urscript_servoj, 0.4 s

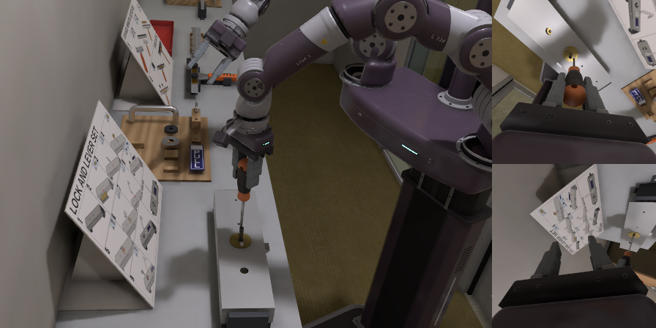R joints 47 18 14 124 94 42 166, 431 -371 339, 72 20 -66, -65 53 -55, 52. L joints -31 41 20 70 1 50 -139, 476 -63 243, -2 0 -100, 18 -98 0, 33. Torso joints 879. Base. Camera 971 681 879, -46 -69 -56, -86 50 8
servoj([0.8238, 0.3093, 0.2457, 2.1579, 1.6342, 0.7268, 2.8984]) # right
rq_move(115) # right
servoj([-0.5377, 0.7108, 0.3545, 1.2217, 0.0150, 0.8655, -2.4300]) # left
rq_move(166) # left
set_torso([0.879])
set_base([0.000, 0.000, 0.0000])

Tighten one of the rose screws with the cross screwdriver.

servoj([-0.5421, 0.6975, 0.3600, 1.2319, -0.0005, 0.8512, -1.5695]) # left
rq_move(192) # left
